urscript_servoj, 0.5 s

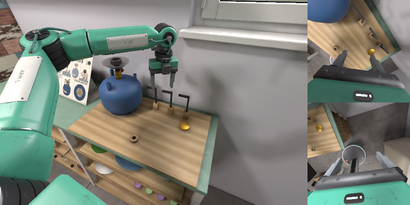R joints 145 40 -114 100 -48 98 -126, 488 -208 434, 0 0 -100, 0 -100 0, 110. L joints 111 45 -103 92 -75 92 -93, 627 270 235, 0 0 -100, 67 -74 0, 73. Torso joints 565. Base. Head 29 38. Camera 131 42 569, 69 38 -62, 48 -88 0
servoj([2.5311, 0.7065, -1.9839, 1.7540, -0.8429, 1.7088, -2.1946]) # right
rq_move(0) # right
servoj([1.9442, 0.7834, -1.8032, 1.5985, -1.3112, 1.5980, -1.6228]) # left
rq_move(85) # left
set_torso([0.565])
set_base([0.000, 0.000, 0.0000])
set_head([0.5007, 0.6627])

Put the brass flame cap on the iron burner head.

servoj([2.5303, 0.7075, -1.9844, 1.7566, -0.8438, 1.7064, -2.1938]) # right
servoj([1.8018, 0.6235, -1.8460, 1.5966, -1.3857, 1.4221, -1.3430]) # left
rq_move(71) # left
set_torso([0.567])
set_base([0.000, 0.000, -0.0003])
